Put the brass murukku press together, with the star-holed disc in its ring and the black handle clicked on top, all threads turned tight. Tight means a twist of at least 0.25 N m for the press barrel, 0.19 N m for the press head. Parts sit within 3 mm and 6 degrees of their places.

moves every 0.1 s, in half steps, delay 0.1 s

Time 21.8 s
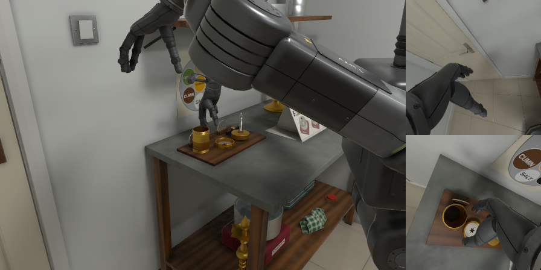C523 R507604529518593467457538582081t515499624i524595626m507595626r490540566l478539559e588553531 L473531422500600500597500476096t515512623i521394624m504394625r487393622l472396602e511508342

R472472461544534518500
R480488470534526513500
R487502479524516506500
R494508490513510502500
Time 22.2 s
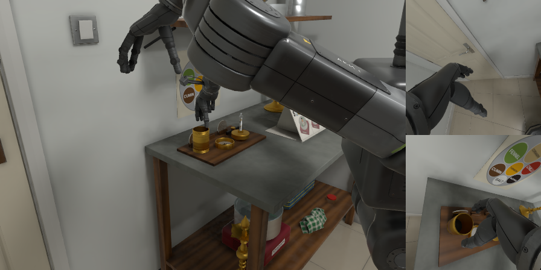C523 R500599523501600494475506597084t515497624i524596626m507596625r490540566l478539559e580553528 L472531422500600500597500476096t515512623i521394624m504394625r487393622l472396602e511508342

R498506494
R500502497
hold
hold
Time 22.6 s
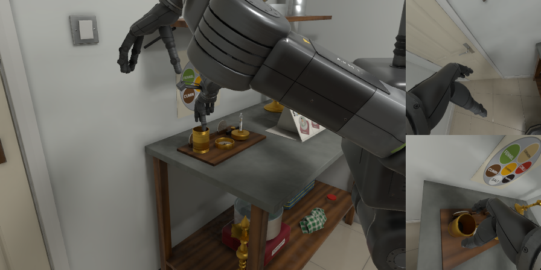C523 R499601522500600500479500598084t515497624i524596626m507596625r490540566l478539559e578554527 L473531422500600500597500476096t515512623i521394624m504394625r487393622l472396602e511508342

R500508497
R499520498
R499530498
R499530498t500503500i500499500m500498500
